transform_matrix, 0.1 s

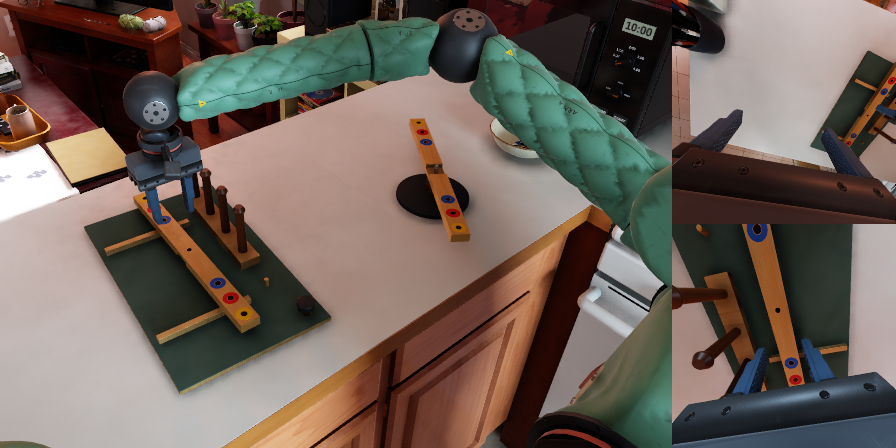R 841 164 1009, 0 0 -100, 11 99 0, 48. L 826 523 1243, 0 0 -100, 0 -100 0, 110. Camera 44 547 1655, 56 -55 -62, -69 -73 2
right matrix: -0.994 0.110 -0.003 0.841 0.110 0.994 0.000 0.164 0.003 0.000 -1.000 1.009; gripper: 0.048
left matrix: 1.000 0.000 -0.002 0.826 0.000 -1.000 0.000 0.523 -0.002 0.000 -1.000 1.243; gripper: 0.110

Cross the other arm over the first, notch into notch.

right matrix: -0.994 0.111 0.001 0.840 0.111 0.994 0.001 0.164 -0.001 0.001 -1.000 0.991
left matrix: 1.000 0.001 -0.001 0.826 0.001 -1.000 0.001 0.523 -0.001 -0.001 -1.000 1.244
